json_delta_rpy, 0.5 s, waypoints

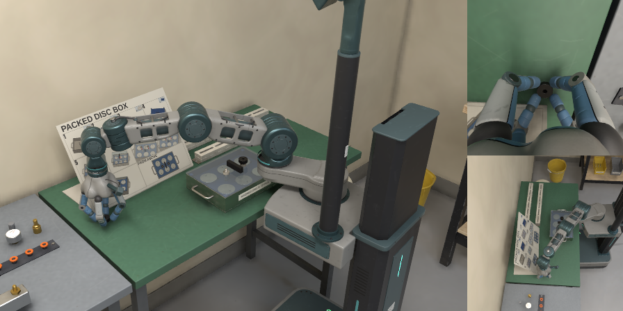R 525 503 22, -1 1 -100, 69 72 0, 32, tips 0 -26 157, 25 0 158, 0 26 157, -26 0 158. Base. Camera -650 1221 1022, 57 -64 -51, -74 -67 0

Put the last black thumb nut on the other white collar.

{"arm": {"grip": 0.07, "thumb": {"thumb_x": 0.0, "thumb_y": 9.9, "thumb_z": -3.2}, "index": {"index_x": -16.1, "index_y": 0.0, "index_z": -6.4}, "middle": {"middle_x": 0.0, "middle_y": -15.1, "middle_z": -5.3}, "ring": {"ring_x": 16.1, "ring_y": 0.0, "ring_z": -6.4}}}
